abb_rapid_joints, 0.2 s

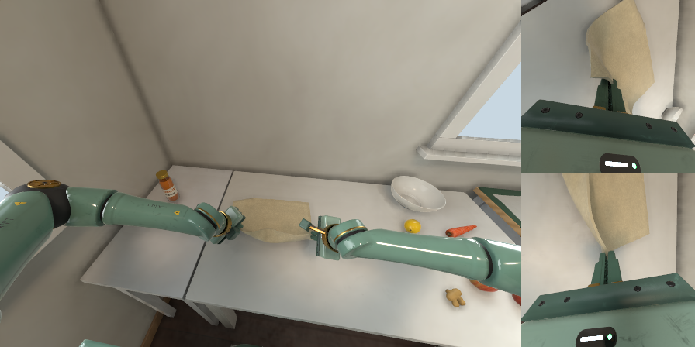R joints 68 42 -98 116 50 -74 20, 454 -128 114, 49 17 -86, 87 -4 49, 3. L joints 74 44 -106 117 48 -66 160, 450 133 115, 48 -21 -85, 60 -62 50, 3. Torso joints 371. Base. Head 8 42. Camera 138 11 659, 74 10 -67, 14 -99 0
T_ROB_R: MoveAbsJ [68.1,42.2,-98.3,115.9,49.6,-73.9,20.5], vmax, fine, tool0;
T_ROB_R: g_MoveTo 2.8;
T_ROB_L: MoveAbsJ [74.2,43.7,-105.9,116.8,47.6,-66.3,159.8], vmax, fine, tool0;
T_ROB_L: g_MoveTo 3.3;
Set_torso [370.5];
Set_base [0.0,0.0,0.0];
Set_head [7.9,42.0];

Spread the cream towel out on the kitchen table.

T_ROB_R: MoveAbsJ [64.2,42.7,-99.5,117.6,43.8,-74.5,23.7], vmax, fine, tool0;
T_ROB_R: g_MoveTo 3.9;
T_ROB_L: MoveAbsJ [65.0,45.0,-100.8,118.6,42.3,-69.7,157.7], vmax, fine, tool0;
T_ROB_L: g_MoveTo 0.0;
Set_base [0.2,0.0,0.0];
Set_head [8.0,41.9];
